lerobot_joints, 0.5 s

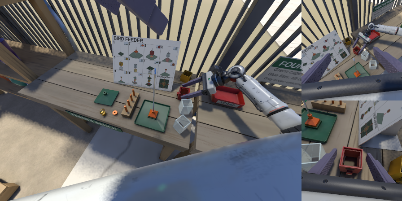R joints 18 52 -15 84 -83 70 -67, 516 -306 58, 33 67 -67, 90 -44 1, 88. L joints 89 19 -35 118 -97 97 33, 387 -34 482, 40 -68 -61, -87 -50 -1, 128. Torso joints 402. Base. Head -12 54. Camera 142 -15 542, 58 -12 -81, -21 -98 0
{"right_j1.pos": 18.4, "right_j2.pos": 52.2, "right_j3.pos": -14.9, "right_j4.pos": 83.7, "right_j5.pos": -83.3, "right_j6.pos": 69.9, "right_j7.pos": -66.9, "right_grip.pos": 68, "left_j1.pos": 88.5, "left_j2.pos": 18.7, "left_j3.pos": -34.9, "left_j4.pos": 118.4, "left_j5.pos": -97.4, "left_j6.pos": 97.3, "left_j7.pos": 33.4, "left_grip.pos": 100, "t1.pos": 401.8, "forward.pos": 0.0, "left.pos": 0.0, "turn_left.pos": 0.0, "pan.pos": -12.2, "tilt.pos": 53.7}

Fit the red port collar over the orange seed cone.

{"right_j1.pos": 18.2, "right_j2.pos": 51.0, "right_j3.pos": -15.7, "right_j4.pos": 82.4, "right_j5.pos": -84.0, "right_j6.pos": 68.9, "right_j7.pos": -68.1, "right_grip.pos": 68, "left_j1.pos": 88.5, "left_j2.pos": 18.7, "left_j3.pos": -34.9, "left_j4.pos": 118.4, "left_j5.pos": -97.4, "left_j6.pos": 97.3, "left_j7.pos": 33.4, "left_grip.pos": 100, "t1.pos": 401.9, "forward.pos": 0.0, "left.pos": 0.0, "turn_left.pos": 0.0, "pan.pos": -12.2, "tilt.pos": 53.7}
